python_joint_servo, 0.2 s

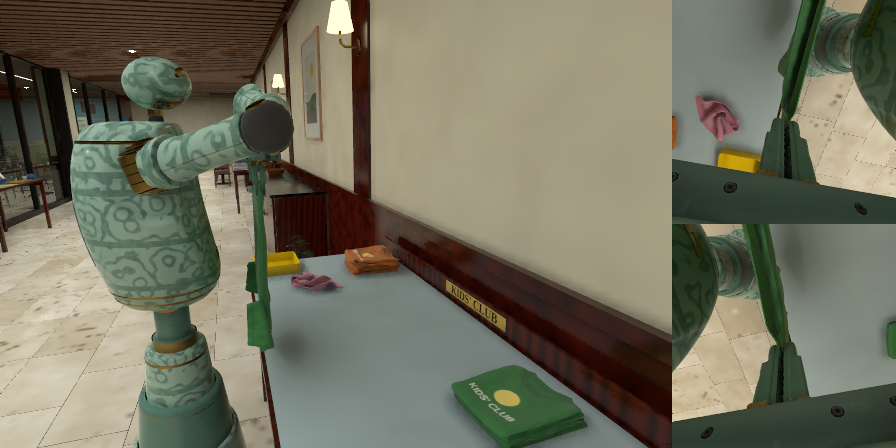R joints 108 46 -76 136 160 -124 49, 265 -164 518, 1 -1 -100, 100 -4 1, 3. L joints 106 44 -75 133 158 -124 45, 279 154 518, 0 -1 -100, -100 2 0, 3. Torso joints 493. Base. Camera 165 -1160 659, 28 93 -23, 96 -29 -3
right.servo_j([1.891, 0.801, -1.322, 2.380, 2.787, -2.156, 0.859])
right.gripper.move(0.003)
left.servo_j([1.857, 0.765, -1.314, 2.326, 2.760, -2.165, 0.787])
left.gripper.move(0.003)
torso.move(0.493)
base.move(0.000, 0.000, 0.000)

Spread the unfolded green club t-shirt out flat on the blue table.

right.servo_j([1.869, 0.803, -1.323, 2.424, 2.755, -2.128, 0.876])
right.gripper.move(0.000)
left.servo_j([1.835, 0.771, -1.316, 2.372, 2.729, -2.138, 0.803])
left.gripper.move(0.006)
